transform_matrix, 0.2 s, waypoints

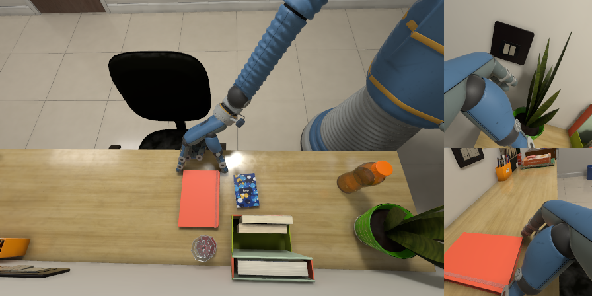R 979 -403 26, 46 45 -77, 70 -71 1, 109, tips 27 -17 196, 27 164 198, 11 70 119, -19 65 106. L 533 134 350, 71 -21 -67, -36 -93 -9, 154, tips 26 17 196, 37 -167 199, 7 -168 200, -22 -169 194. Camera 1067 -156 807, -24 -30 -92, -72 69 -3
right matrix: 0.541 0.704 0.460 0.979 0.542 -0.710 0.449 -0.403 0.643 0.006 -0.766 0.026; gripper: 0.109; thumb: 0.027 -0.017 0.196; index: 0.027 0.164 0.198; middle: 0.011 0.070 0.119; ring: -0.019 0.065 0.106
left matrix: 0.604 -0.356 0.713 0.533 -0.299 -0.931 -0.212 0.134 0.738 -0.085 -0.669 0.350; gripper: 0.154; thumb: 0.026 0.017 0.196; index: 0.037 -0.167 0.199; middle: 0.007 -0.168 0.200; ring: -0.022 -0.169 0.194

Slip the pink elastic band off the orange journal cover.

right matrix: 0.566 0.704 0.429 0.982 0.561 -0.711 0.424 -0.402 0.604 0.001 -0.797 0.043; thumb: 0.027 -0.017 0.197; index: 0.027 0.167 0.198
left matrix: 0.605 -0.356 0.713 0.533 -0.299 -0.931 -0.211 0.133 0.738 -0.085 -0.669 0.351
